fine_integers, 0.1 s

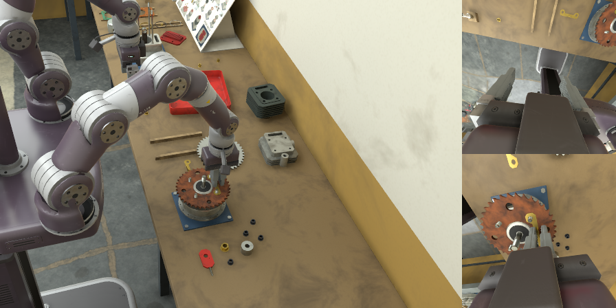R 472 -43 106, 0 0 -100, 100 0 0, 11. L 280 220 307, 1 0 -100, 0 -100 0, 94. Base. Camera 87 -997 1199, 29 66 -69, 94 -32 9
47181,-4264,10624,-22206,-22220,17,1073,27973,21993,30669,-31381,15,-87,9400,0,0,0

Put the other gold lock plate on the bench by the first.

47074,-4290,10615,-22200,-22216,43,0,27952,21990,30673,-31381,14,-99,9400,-7,8,1
